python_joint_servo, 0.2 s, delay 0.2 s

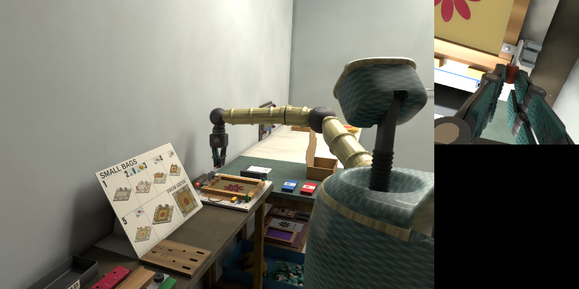R joints 118 38 56 67 -63 -86 -87, 911 -374 82, -2 0 -100, 95 31 -1, 14. Torso joints 461. Camera -181 784 595, 67 -70 -25, -72 -69 -1
arm.servo_j([2.067, 0.666, 0.982, 1.174, -1.106, -1.505, -1.512])
arm.gripper.move(0.014)
torso.move(0.461)

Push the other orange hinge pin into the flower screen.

arm.servo_j([1.997, 0.632, 0.971, 1.034, -1.107, -1.482, -1.611])
arm.gripper.move(0.000)
torso.move(0.462)
